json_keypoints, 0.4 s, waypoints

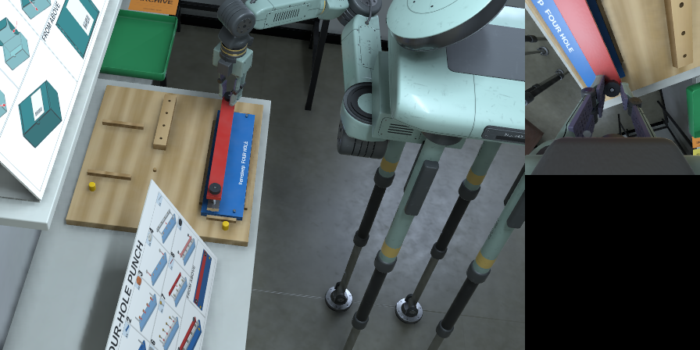R 558 -149 944, 0 0 -100, 91 -40 0, 25. Base. Camera 483 1234 2311, -2 -64 -77, -99 -9 10
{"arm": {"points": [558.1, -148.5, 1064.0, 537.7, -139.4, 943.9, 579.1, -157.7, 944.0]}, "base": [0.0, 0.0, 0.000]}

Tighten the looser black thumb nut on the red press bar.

{"arm": {"points": [557.2, -148.4, 1062.9, 549.5, -133.3, 942.9, 565.4, -163.8, 943.0]}, "base": [0.0, 0.1, 0.000]}
